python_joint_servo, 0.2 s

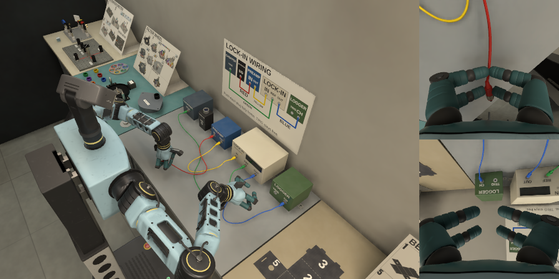R joints 41 94 -61 141 18 -56 -6, 475 -330 195, 81 -12 -57, 14 99 0, 24, tips 19 -20 109, 19 20 109, -19 19 109, -19 -20 109. L joints 48 39 -74 123 57 -97 112, 337 96 52, 0 0 -100, -82 -57 0, 0, tips 19 6 109, 19 -7 109, -19 -13 109, -19 12 109. Torso joints 772. Base. Camera -63 -773 1194, 42 55 -72, 80 -60 0
right.servo_j([0.718, 1.634, -1.065, 2.467, 0.317, -0.978, -0.096])
right.gripper.move(0.024)
right.move_thumb(0.019, -0.020, 0.109)
right.move_index(0.019, 0.020, 0.109)
right.move_middle(-0.019, 0.019, 0.109)
right.move_ring(-0.019, -0.020, 0.109)
left.servo_j([0.841, 0.686, -1.291, 2.155, 0.991, -1.686, 1.956])
left.gripper.move(0.000)
left.move_thumb(0.019, 0.006, 0.109)
left.move_index(0.019, -0.007, 0.109)
left.move_middle(-0.019, -0.013, 0.109)
left.move_ring(-0.019, 0.012, 0.109)
torso.move(0.772)
base.move(0.000, 0.000, 0.000)

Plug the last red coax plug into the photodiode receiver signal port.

right.servo_j([0.717, 1.634, -1.066, 2.467, 0.315, -0.978, -0.095])
right.move_thumb(0.019, -0.021, 0.109)
right.move_middle(-0.019, 0.020, 0.109)
left.servo_j([0.936, 0.730, -1.311, 2.038, 1.076, -1.611, 1.384])
left.move_thumb(0.019, 0.004, 0.108)
left.move_index(0.019, -0.003, 0.107)
left.move_middle(-0.019, -0.010, 0.107)
left.move_ring(-0.019, 0.009, 0.107)
